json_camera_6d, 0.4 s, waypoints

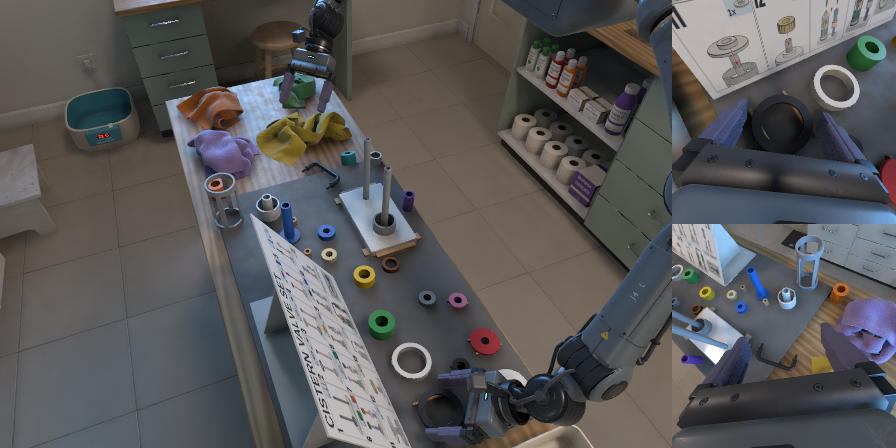R -83 -301 1238, -28 96 5, -91 -29 30, 94. L 188 326 893, -67 30 68, 34 -69 64, 94. Base. Camera 1697, -2 -68 -73
{"right": {"position": [-0.083, -0.301, 1.238], "rotation": [-0.306, -0.039, -0.951, -0.908, -0.286, 0.304], "gripper": 0.094}, "left": {"position": [0.188, 0.326, 0.893], "rotation": [-0.659, -0.656, -0.367, 0.337, -0.694, 0.636], "gripper": 0.094}, "base": [0.000, 0.000, 0.000]}

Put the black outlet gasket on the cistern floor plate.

{"right": {"position": [-0.083, -0.301, 1.238], "rotation": [-0.306, -0.039, -0.951, -0.908, -0.286, 0.304], "gripper": 0.094}, "left": {"position": [0.188, 0.326, 0.892], "rotation": [-0.660, -0.656, -0.366, 0.337, -0.694, 0.636], "gripper": 0.070}, "base": [0.000, 0.000, 0.000]}
